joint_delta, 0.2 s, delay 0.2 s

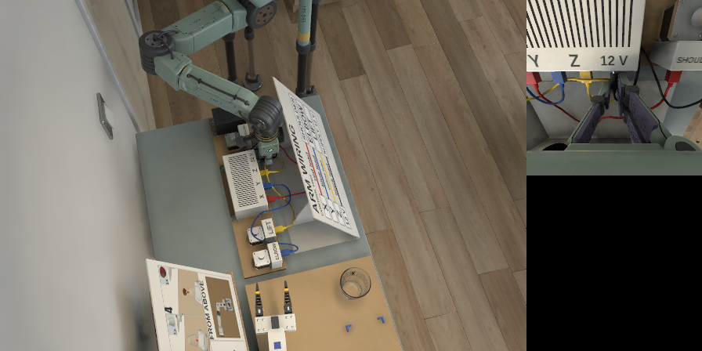R joints 40 102 -83 113 104 -91 -42, 651 141 61, 0 1 -100, -90 -44 0, 11. Torso joints 571. Base. Camera 1357 334 1504, -40 -12 -91, -23 97 -2

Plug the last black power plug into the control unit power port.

R505500499502494499492489 B500500500
